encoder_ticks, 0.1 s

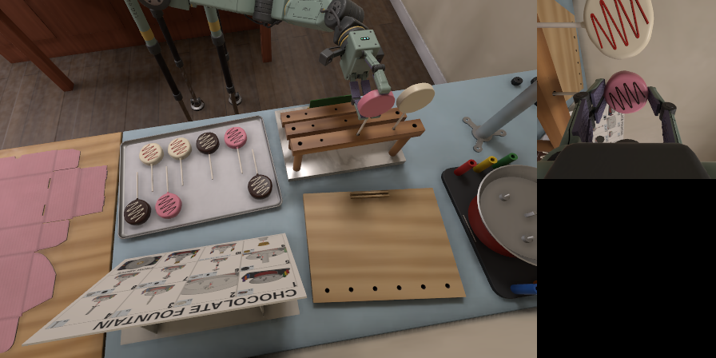R joints -84 74 56 75 -102 -34 -58, 835 491 269, 100 0 -2, 2 4 100, 65. Torso joints 585. Base. Camera 1156 245 694, -40 2 -92, 14 99 -4
1094,2894,2682,2897,885,1659,1389,65,585,0,0,2048

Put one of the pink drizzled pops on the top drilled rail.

1093,2884,2684,2903,889,1662,1392,62,585,0,0,2048
